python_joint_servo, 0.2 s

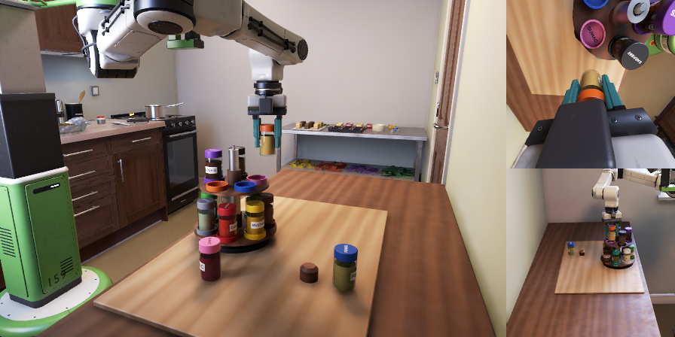R joints 37 100 -98 114 -84 78 -28, 699 132 239, 0 1 -100, -97 -24 0, 42. Torso joints 482. Base. Camera 1016 -684 386, -39 89 -24, 92 40 -1
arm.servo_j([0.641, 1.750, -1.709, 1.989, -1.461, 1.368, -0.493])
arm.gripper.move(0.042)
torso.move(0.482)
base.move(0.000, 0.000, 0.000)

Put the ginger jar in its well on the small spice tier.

arm.servo_j([0.783, 1.796, -1.649, 2.049, -1.403, 1.397, -0.576])
arm.gripper.move(0.033)
